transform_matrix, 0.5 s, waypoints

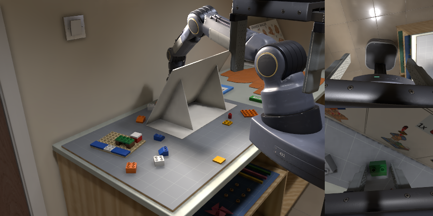R 7 -782 29, 0 0 -100, 70 71 0, 46. L 468 71 454, 0 0 -100, 0 -100 0, 110. Base. Camera 812 327 577, -50 -77 -39, -83 56 -3
right matrix: -0.714 0.700 -0.001 0.007 0.700 0.714 0.004 -0.782 0.003 0.002 -1.000 0.029; gripper: 0.046
left matrix: 1.000 0.001 0.000 0.468 0.001 -1.000 0.000 0.071 0.000 0.000 -1.000 0.454; gripper: 0.110
base: 0.000 0.000 0.000

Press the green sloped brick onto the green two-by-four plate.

right matrix: -0.714 0.700 -0.001 0.007 0.700 0.714 0.002 -0.782 0.002 0.000 -1.000 0.026; gripper: 0.006
left matrix: 1.000 0.001 0.001 0.468 0.001 -1.000 0.001 0.072 0.001 -0.001 -1.000 0.454
